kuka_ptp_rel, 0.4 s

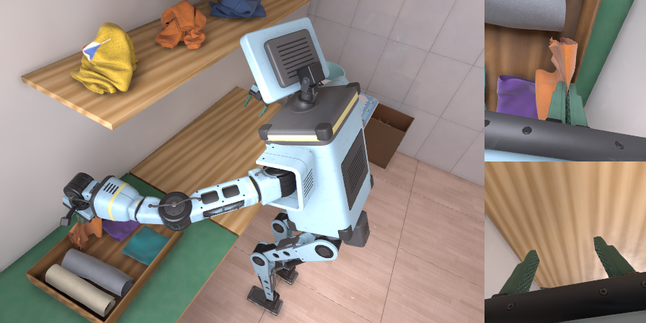R joints 66 57 -27 132 -104 99 -35, 425 -259 203, 24 24 -94, -97 0 -24, 80. L joints 99 55 -62 45 76 -77 81, 617 610 136, 25 2 -97, 96 7 25, 3. Torso joints 400. Base. Camera -134 970 1149, 31 -65 -69, -85 -51 10

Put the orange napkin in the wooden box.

L: PTP_REL {A1 -3.52, A2 3.16, A3 0.61, A4 5.40, A5 0.78, A6 2.13, A7 2.17}
L: GRIP(4.4)
